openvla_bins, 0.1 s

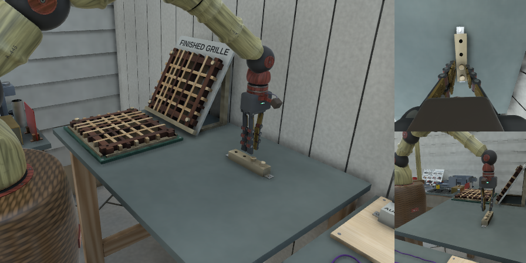R 178 44 1080, -3 92 39, 78 -22 58, 26. Base. Camera 1386, 2 -92 -39

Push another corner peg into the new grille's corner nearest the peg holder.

129 131 129 128 128 128 50 128 128 128
